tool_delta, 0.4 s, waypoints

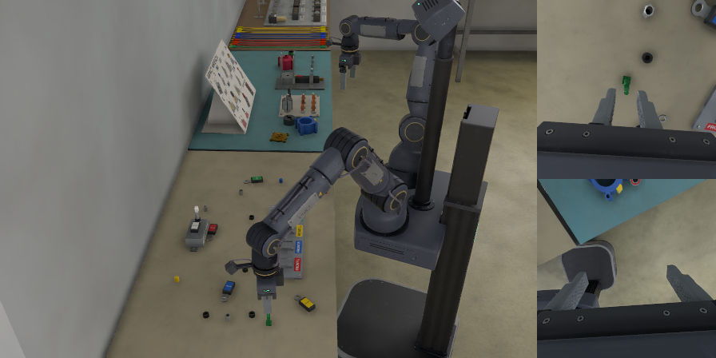R 290 931 2036, 0 100 0, 43 0 90, 110. L -37 1097 1013, 0 100 0, -4 0 100, 29. Base. Camera 1177, -2 57 82, 100 3 0

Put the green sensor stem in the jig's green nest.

R500500500500500500500 L499500538500500500485 B500500500
